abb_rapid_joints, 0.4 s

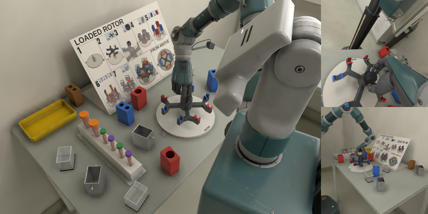R joints -29 134 -20 98 -10 69 34, 348 -388 906, 0 0 -100, -44 90 0, 38, tips 15 20 125, 24 73 125, 6 73 125, -10 40 66, -21 39 59. Torso joints 641. Base. Camera 74 310 1583, 34 -62 -71, -88 -48 -1
MoveAbsJ [-29.2,133.8,-19.6,98.2,-10.1,68.7,34.4], vmax, fine, tool0;
g_MoveTo 37.8;
Set_thumb [15.3,20.4,124.7];
Set_index [24.1,73.4,125.2];
Set_middle [6.1,73.0,125.3];
Set_ring [-9.8,40.0,65.8];
Set_little [-21.5,39.4,59.2];
Set_torso [640.9];
Set_base [0.0,0.0,0.0];

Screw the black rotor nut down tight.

MoveAbsJ [-33.2,133.8,-11.9,96.8,-21.3,75.5,27.1], vmax, fine, tool0;
g_MoveTo 26.0;
Set_thumb [15.4,27.8,124.7];
Set_index [23.1,71.1,125.3];
Set_middle [6.1,65.3,125.3];
Set_ring [-9.9,40.2,65.3];
Set_little [-21.7,39.5,58.7];
